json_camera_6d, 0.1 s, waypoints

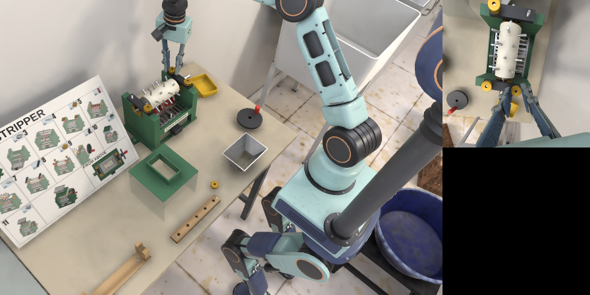R -162 -269 1179, -14 60 79, -95 -31 6, 24. Base. Camera 1749, 13 -59 -80
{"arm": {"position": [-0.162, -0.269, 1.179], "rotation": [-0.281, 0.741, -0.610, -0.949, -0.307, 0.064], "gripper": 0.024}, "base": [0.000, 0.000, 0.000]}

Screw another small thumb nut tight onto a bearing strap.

{"arm": {"position": [-0.162, -0.269, 1.180], "rotation": [-0.522, 0.636, -0.568, -0.842, -0.491, 0.224], "gripper": 0.014}, "base": [0.000, 0.000, 0.000]}
